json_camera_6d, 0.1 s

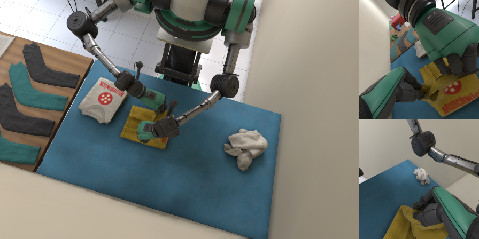R -88 -60 964, 8 39 92, 96 21 -18, 1, tips 15 35 125, 23 52 126, 3 51 126, -13 47 121, -28 49 109. L -127 60 915, 1 38 93, 96 24 -11, 0, tips 13 -37 126, 18 -50 125, 4 -51 126, -13 -47 122, -28 -49 110. Base. Camera 1031, 9 -35 -93
{"right": {"position": [-0.088, -0.060, 0.964], "rotation": [0.266, -0.894, 0.361, 0.960, 0.214, -0.179], "gripper": 0.001, "thumb": [0.015, 0.035, 0.125], "index": [0.023, 0.052, 0.126], "middle": [0.003, 0.051, 0.126], "ring": [-0.013, 0.047, 0.121], "little": [-0.028, 0.049, 0.109]}, "left": {"position": [-0.127, 0.060, 0.915], "rotation": [0.267, -0.894, 0.361, 0.964, 0.244, -0.110], "gripper": 0.000, "thumb": [0.013, -0.037, 0.126], "index": [0.018, -0.050, 0.125], "middle": [0.004, -0.051, 0.126], "ring": [-0.013, -0.047, 0.122], "little": [-0.028, -0.049, 0.110]}, "base": [0.000, 0.000, 0.000]}

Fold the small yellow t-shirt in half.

{"right": {"position": [-0.110, -0.064, 0.972], "rotation": [0.267, -0.896, 0.355, 0.959, 0.210, -0.190], "gripper": 0.000, "thumb": [0.017, 0.059, 0.116], "index": [0.020, 0.037, 0.120], "middle": [0.004, 0.044, 0.123], "ring": [-0.013, 0.047, 0.121], "little": [-0.027, 0.049, 0.109]}, "left": {"position": [-0.148, 0.056, 0.923], "rotation": [0.267, -0.894, 0.360, 0.963, 0.240, -0.121], "gripper": 0.000, "thumb": [0.018, -0.068, 0.115], "index": [0.020, -0.036, 0.119], "middle": [0.005, -0.042, 0.122], "ring": [-0.013, -0.047, 0.122], "little": [-0.028, -0.049, 0.110]}, "base": [0.000, 0.000, 0.000]}
